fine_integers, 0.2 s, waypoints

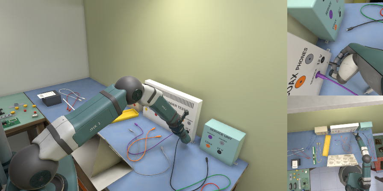R 755 243 59, 42 72 -55, 31 -69 -66, 1, tips 18 35 106, 19 56 108, 6 45 63. Base. Camera 157 -439 720, 39 81 -43, 91 -41 5
75494,24343,5895,-22333,-1472,-6711,51,1763,3500,10584,1857,5576,10792,645,4524,6258,0,0,0

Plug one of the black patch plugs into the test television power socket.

75644,24350,5879,-22308,-1492,-6746,56,1852,3931,10371,1986,5090,10557,648,4454,6277,-6,0,0
